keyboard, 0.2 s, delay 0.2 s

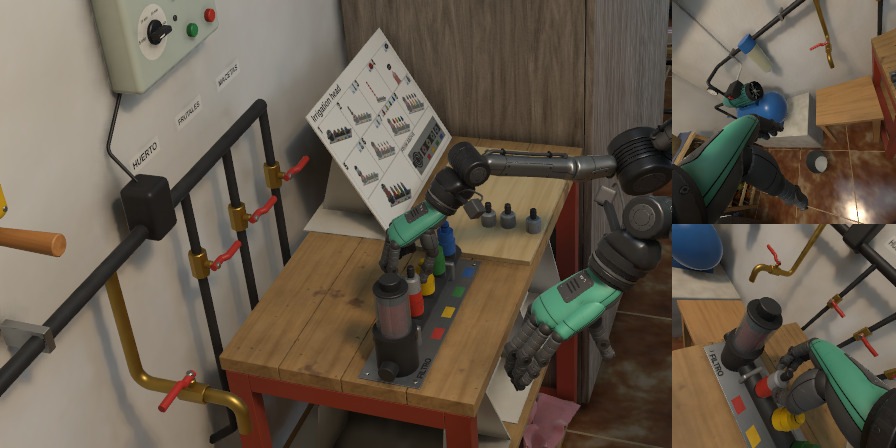R 7 1097 1517, -5 100 -4, -98 -5 -17, 21, tips 15 29 124, 25 67 125, 6 65 125, -10 43 56, -22 41 51. L 177 895 1040, 0 100 0, 99 0 15, 96, tips 15 12 123, 21 -106 124, 4 -106 125, -13 -107 122, -28 -104 102. Base. Camera 1970, -6 54 84, 99 11 0

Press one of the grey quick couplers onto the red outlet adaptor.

R> d2 r18 w3 z8 thumb 0 -5 0 index 0 5 0 middle 0 5 1 ring 0 -1 1
